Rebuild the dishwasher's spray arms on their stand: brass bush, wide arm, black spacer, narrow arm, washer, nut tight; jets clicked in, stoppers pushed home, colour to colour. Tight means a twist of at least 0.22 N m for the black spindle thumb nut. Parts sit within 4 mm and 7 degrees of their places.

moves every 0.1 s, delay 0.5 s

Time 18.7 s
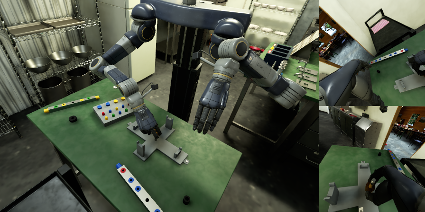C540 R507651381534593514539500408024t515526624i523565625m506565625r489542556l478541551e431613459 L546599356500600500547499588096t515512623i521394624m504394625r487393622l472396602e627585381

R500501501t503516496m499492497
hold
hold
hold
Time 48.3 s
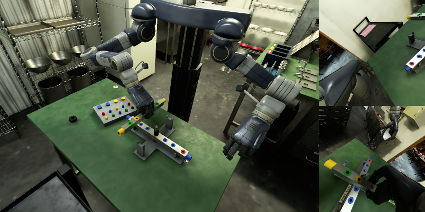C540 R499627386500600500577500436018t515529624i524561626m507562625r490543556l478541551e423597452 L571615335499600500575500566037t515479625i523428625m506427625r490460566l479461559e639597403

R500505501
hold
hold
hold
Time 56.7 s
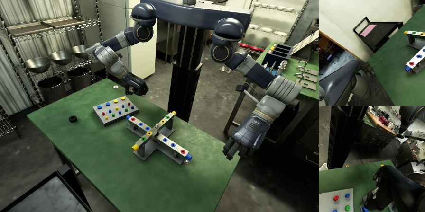C540 R478631429500600500600500509025t516519607i516574608m506544574r490540566l478539560e419603490 L571615335499600500575500566037t515479625i523428625m506427625r490460566l479461559e639597403

R473514542501481500500e500464528
R473515541500481500500e502461525
R474515541500481500500e505467523
R474515541500481500500e506467518
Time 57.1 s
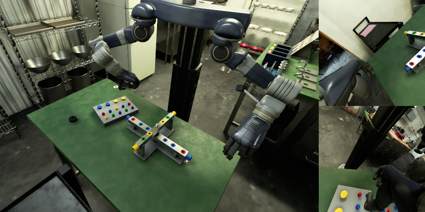C540 R466636448500600500593500538025t516519606i516575608m506544574r490540566l478539560e417592506 L571615335499600500575500566037t515479625i523428625m506427625r490460566l479461559e639597403

R474516541500481500500e507470517 Le500501500
R475516540500482501500e510480517
R477516536500483500500e510487516
R480515531500485500500e509491513
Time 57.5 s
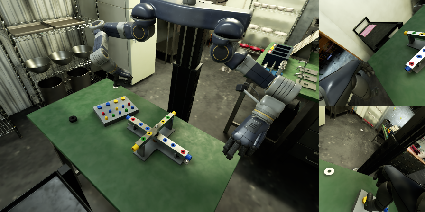C540 R454643466500600500578500563025t516519606i516575608m506544574r490540566l478539560e419576519 L571615335499600500575500566037t515479625i523428625m506427625r490460566l479461559e639597403

R484515524500488500500
R491513515500493500500
R496511508500497501500
R498509504
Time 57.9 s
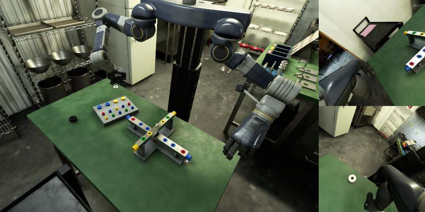C540 R443650484500600500557500582025t516519606i516575608m506544574r490540566l478539560e423566527 L571615335499600500575500566037t515479625i523428625m506427625r490460566l479461559e639597403

R500506501
R501502500500500500500
hold
hold
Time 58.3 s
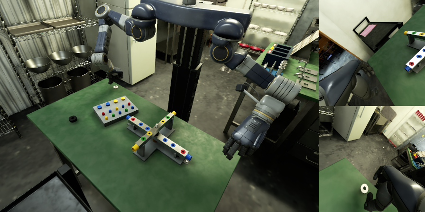C540 R437656493501600500544500590025t516519606i516575608m506544574r490540566l478539560e425565530 L571615335499600500575500566037t515479625i523428625m506427625r490460566l479461559e639597402

hold
hold
R501500500
hold
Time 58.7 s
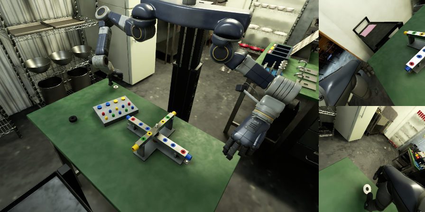C540 R437659493500600500544500590025t516519606i516575608m506544574r490540566l478539560e425566530 L571615335499600500575500566037t515479625i523428625m506427625r490460566l479461559e639597403

hold
R501501500
R501508500
R500516501
R500517501
R500515501500499500500
R500511501
R501507500
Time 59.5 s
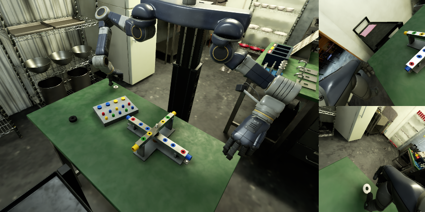C540 R437660493500600500544500590025t516519606i516575608m506544574r490540566l478539560e425568529 L571615335499600500575500566037t515479625i523428625m506427625r490460566l479461559e639597403

hold
R500500501
Ri500501500
hold
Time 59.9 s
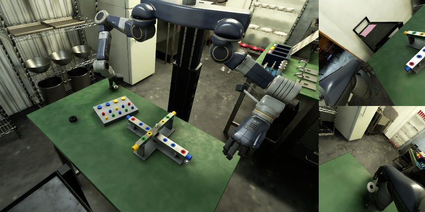C540 R437667493500600500543500590025t516519606i516575608m506544574r490540566l478539560e424572528 L571615335499600500575500566037t515479625i523428625m506427625r490460566l479461559e639597403

hold
hold
R500501501
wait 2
Rt501504500i501496500
Ri501495500
hold
Rt500502500i500495500
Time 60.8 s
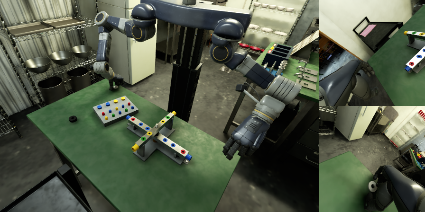C540 R437668493500600500543500590026t516519606i516575607m506544574r490540566l478539560e424573527 L571615335499600500575500566037t515479625i523428625m506427625r490460566l479461559e639597403

R501500501i500495500
Rt500502500i500495500
Rt500503500i500496501
Rt501504500i501495501
R500501501t500501499i500498499
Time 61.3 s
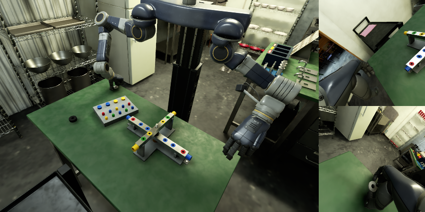C540 R437668493500600500543500590019t517523606i517570607m506544574r490540566l478539560e424573527 L571615335499600500575500566037t515479625i523428625m506427625r490460566l479461559e639597403

R500502500t500503498i500497498m500500497r500500497l501500497
hold
Rm500500497r500500497
Ri501496499m500500497r500500497l500500498
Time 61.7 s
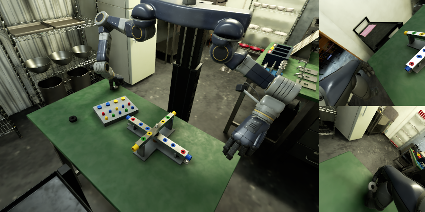C540 R437668493500600500543500590016t517524607i517566608m506544574r490540566l478539560e424573527 L571615335499600500575500566037t515479625i523428625m506427625r490460566l479461559e639597403

hold
Rm500500497r500500497l500500498
R500500501m500500497l501501498
R500498501
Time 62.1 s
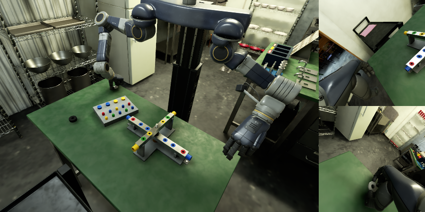C540 R437668493500600500543500590015t517525607i517567607m506544571r490540563l479539557e424573527 L571615335499600500575500566037t515479625i523428625m506427625r490460566l479461559e639597402

R500495501m500500497r500501498l500501498
R501488500
R504481497500501500500
R510479486500504500500i500495498m500501499r499501499
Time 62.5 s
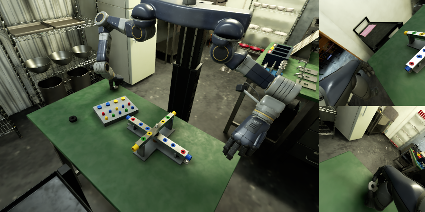C540 R437668493500600500543500590015t517525607i518567608m506544567r490540560l479540554e424573527 L571615335499600500575500566037t515479625i523428625m506427625r490460566l479461559e639597403

R517480475500507500500
R522481467500509500500
R525482462500510500500
R527483460499511500500
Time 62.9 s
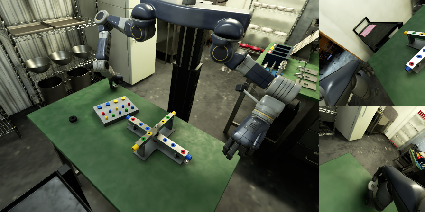C540 R438663492500600500544500590015t517525606i518567608m506544565r490541558l479541553e424570528 L571615335499600500575500566037t515479625i523428625m506427625r490460566l479461559e639597403

R528484459499511500500e486514466
R528484459500511500500e486512461
R528484458500511500500e488513460
R528485458499512500500e491511460
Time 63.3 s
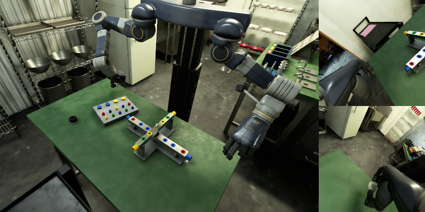C540 R446654478500600501555500584016t517525607i517567608m506545564r490541558l478541552e419574520 L571615335499600500575500566037t515479625i523428625m506427625r490460566l479461559e639597402

R528486458499512499500e494510458
R528487458499511499500e497509456
R528488457499511500500e499507455
R528489457500512500500e502505454
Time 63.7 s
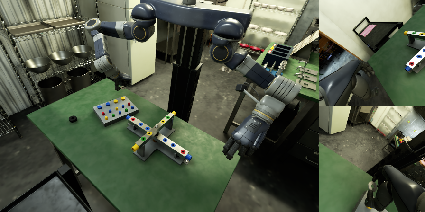C540 R459647459500600501568500573016t517525607i517567608m506545564r490541558l478541552e413580503 L571615335499600500575500566037t515479625i523428625m506427625r490460566l479461559e639597403

R528489457500512500500e504503456
R528490457499512500500e507502458
R528492457499511500500e510501458
R528493457499511500500e512499459
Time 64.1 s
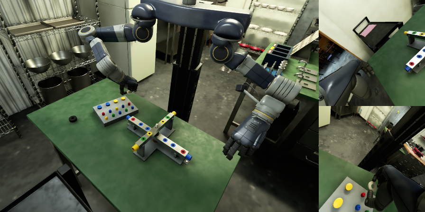C540 R471641439500600500580500560016t517525607i517567608m506545564r490541558l478541552e411584483 L571615335499600500575500566037t515479625i523428625m506427625r490460566l479461559e639597403

R528493457499512500500e514497461
R528494457499512500500e517498462
R528495457499512500500e519498464
R526496459499511500500e520497467
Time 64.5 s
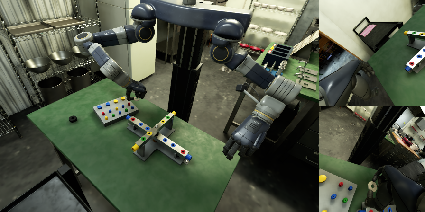C540 R484636420500600501589500545016t517525607i517567608m506545564r490541558l478541552e414584463 L571615335499600500575500566037t515479625i523428625m506427625r490460566l479461559e639597403

R524497462499510500500e520497471
R520499467498509500500e518498476
R516501474498507500500e515499482
R510504483499505500500
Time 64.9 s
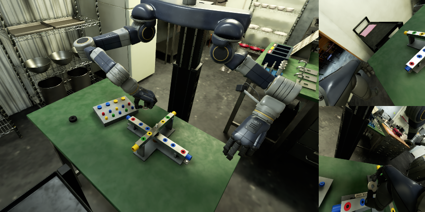C540 R497634400500600501596500528016t517525607i517567608m506545564r490541558l478541552e422583445 L571615335499600500575500566037t515479625i523428625m506427625r490460566l479461559e639597403

R505507492
R501507498499501500500
R499505501
hold
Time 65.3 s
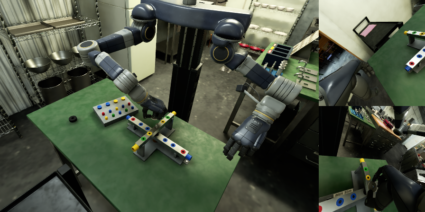C540 R507633384500600500599500515016t517525607i517567608m506545564r490541558l478541552e430582434 L572615335499600500575500566037t515479625i523428625m506427625r490460566l479461559e639597403

Rt498501499r500501500
hold
hold
hold
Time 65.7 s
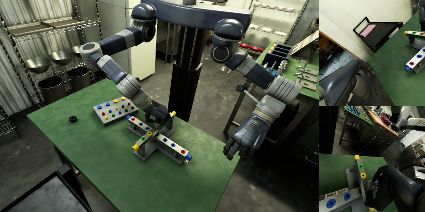C540 R508636382500600500599500512016t517525607i517567608m506545564r490541558l478541552e432583433 L572615335499600500575500566037t515479625i523428625m506427625r490460566l479461559e639597403

hold
R499499502
hold
hold
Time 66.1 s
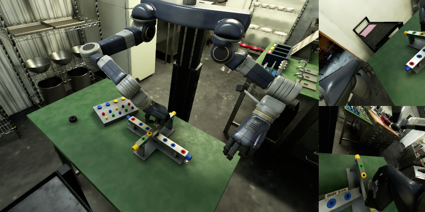C540 R508636382500600500599500512016t516525607i517567608m506545564r490542558l478541552e432584433 L572615335499600500575500566037t515479625i523428625m506427625r490460566l479461559e639597403

hold
R500502501
R500504501
R500504502
R500504502
R500504501
R500504501t501502499
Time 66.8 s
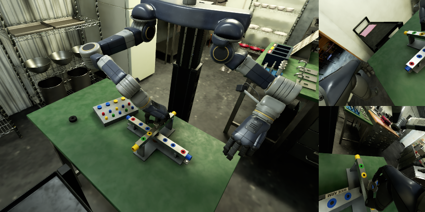C540 R508636382500600500599500512016t516525607i517567608m506545564r490542558l478541552e431584433 L572615335499600500575500566037t515479625i523428625m506427625r490460566l479461559e639597403

hold
hold
hold
R499504501
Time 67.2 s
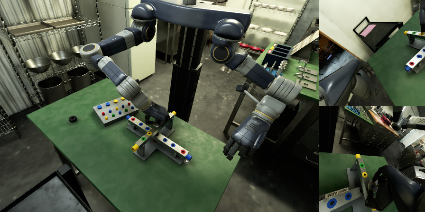C540 R508638382500600500599500512016t516525607i517567608m506545564r490542558l478541552e432585433 L572615335499600500575500566037t515479625i523428625m506427625r490460566l479461559e639597403

R499508502
R500508502
R500505501
R499502501
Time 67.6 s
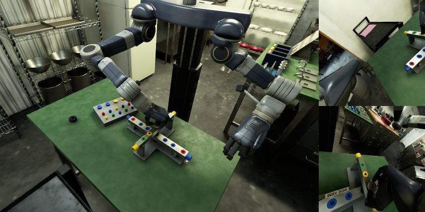C540 R508639382500600500599500512016t517525607i517567608m506545564r490542558l478541552e432586433 L572615335499600500575500566037t515479625i523428625m506427625r490460566l479461559e639597403

R499501502e500497499
hold
hold
Ri501496498
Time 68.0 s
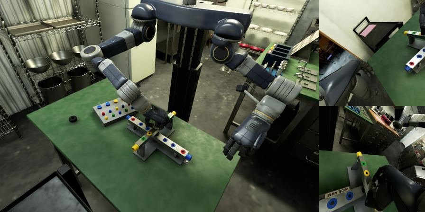C540 R508642382500600500599500512016t517525607i517567608m506545564r490542558l478541552e432587433 L572615335499600500575500566037t515479625i523428625m506427625r490460566l479461559e639597403

Rt500501500i500499500
Rt500499500i500501500
Rt500497500i500502500
Rt500496500i500504500
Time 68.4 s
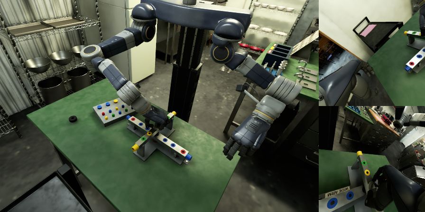C540 R508643382500600500599500512016t517525607i517567608m506545564r490542558l478541552e432587433 L572615335499600500575500566037t515479625i523428625m506427625r490460566l479461559e639597403

Rt499495500i499505500
Ri499507501m500499505r500498503l500500502
Ri499506500m500499507r500497504
Ri499505500m500499507r500499506l500499505
Rt500501499m500500505
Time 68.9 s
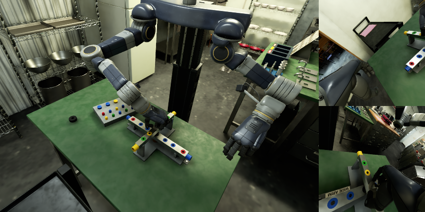C540 R508643382500600500599500512019t517522607i517568607m506545564r490542558l478541552e432587433 L571615335499600500575500566037t515479625i523428625m506427625r490460566l479461559e639597403

R500498501i500499500r500501503l500500503
R500490501m500500503r500500502
R500480502m500500503l501500501
R499470502m500500501r500500501
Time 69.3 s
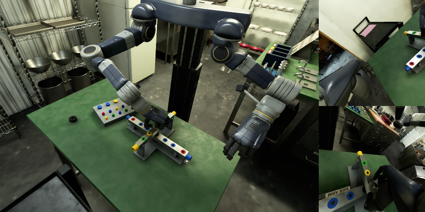C540 R508643382500600500599500512025t516519607i516575607m506543570r490540562l478540555e432587433 L572615335499600500575500566037t515479625i523428625m506427625r490460566l479461559e639597403

R499464501e498481496
R500470501l500499501e499482496
R500479501
R500489502
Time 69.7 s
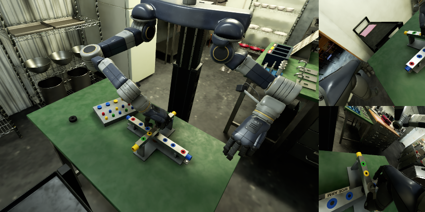C540 R508640382500600500599500512024t516520606i516575607m506543574r490540565l478540558e432586433 L572615335499600500575500566037t515479625i523428625m506427625r490460566l479461559e639597403

hold
hold
R499500501
hold
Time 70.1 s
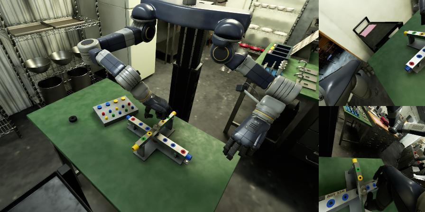C540 R508626382500600500599500513024t516520606i516575607m506543574r490540566l478539559e431578432 L572615335499600500575500566037t515479625i523428625m506427625r490460566l479461559e639597403

hold
Rt500499502i500501503m500500501
Rt501495509i500507511m499501512
Rt501485516i501519516m498513533
Rt500475515i505526512m499544546
Rt500474507i505519505m501557535
Rt499484501i506507501m502540515
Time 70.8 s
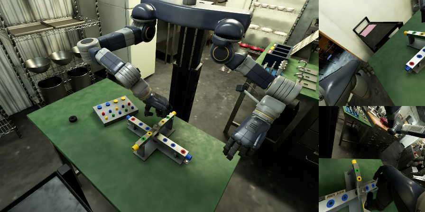C540 R508625382500600500599500512024t516520606i516575608m506543574r490540566l478539559e431578432 L572615335499600500575500566037t515479625i523428625m506427625r490460566l479461559e639597403

Rt498493499i504504500m502524502
hold
hold
R496499502500501500500t500504501i500493501m500495500
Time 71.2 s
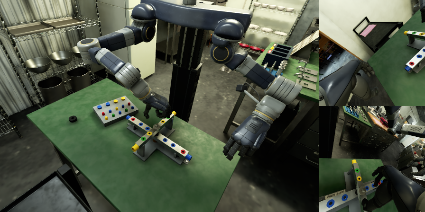C540 R508625382500600500599500512071t517499624i519600625m504570619r490540566l478539559e431578432 L572615335499600500575500566037t515479625i523428625m506427625r490460566l479461559e639597403

R491499504500502500500t500511501i500485501m500489500
R483500506500505500500t500513501i500486501m500489500
R475501508500507500500t500512500i500488500m500489500
R465501510500509500500t500509500i500495500m500490500e479499527
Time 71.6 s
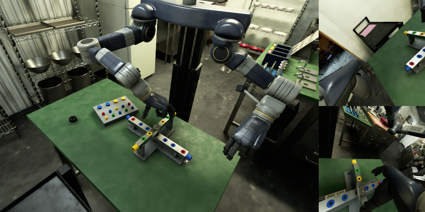C540 R508625382500600500599500512096t515488623i524606624m507606626r490540566l478539559e431578432 L572615335499600500575500566037t515479625i523428625m506427625r490460566l479461559e639597403

R458502511500512500500t500505500i500496500m500495500e476499535
R454502513500514500500t500502500i500499500m500500499e477503540
R452503514500514500500t500508500i500495500m500497499r500500499l501500499e480504542
R450505514500514500500t500501500i500499500m500498500r500500501l501500500e483503543
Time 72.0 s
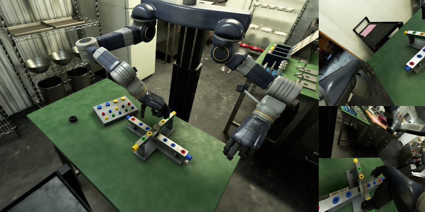C540 R502625383500600500600500507077t515500625i524591626m507594626r490540566l478539559e428578435 L572615335499600500575500566037t515479625i523428625m506427625r490460566l479461559e639597403

R450506513500514500500t500507500i500497500m500495500r500500499l500500499e487504542
R450507513500514500500t500497500i500502500m500500501r500500501l500500501e491505539
R450508513500514500500m500501500e494505537
R451509513500514501500e496504535
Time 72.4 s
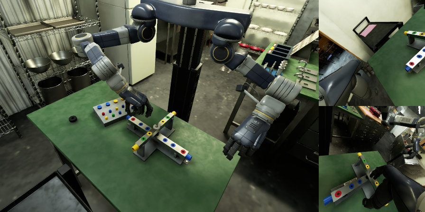C540 R481626389500600500599500485063t515508625i524585626m507587625r490540566l478539559e416579456 L571615335499600500575500566037t515479625i523428625m506427625r490460566l479461559e639597403

R451510513500514501500e498503533
R451512513501514500500e500504529
R452513513501514500500e502506526
R452513513500514500500e503507523
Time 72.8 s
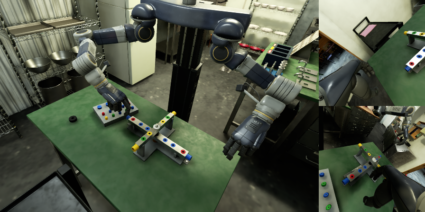C540 R458630395501600500593499464061t515509625i524585626m507585625r490540566l479539560e411582475 L571615335499600500575500566037t515479625i523428625m506427625r490460566l479461559e639597403

R452514513500514501500e504508520
R453516513500513501500e504508515
R454516512500513500500e503505512
R456517511500513500500e503505509
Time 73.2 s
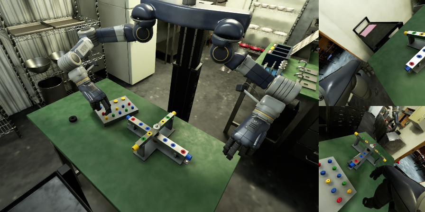C540 R439634400500600500585500447063t515508625i524585626m507586625r490540566l479539560e411583486 L571615335499600500575500566037t515479625i523428625m506427625r490460566l479461559e639597403

R460516511500512501500e503506506
R467515509500509501500e502506501
R475513507500507500500e502506499
R485512504500505500500e502506499
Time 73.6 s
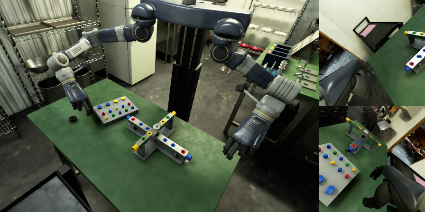C540 R415642406501600500569500428063t515508625i524585626m507586625r490540567l479539560e413587496 L571615335499600500575500566037t515479625i523428625m506427625r490460566l479461559e639597403

R493511502e501504498
R499508501
R501504501500500501500
R501502501
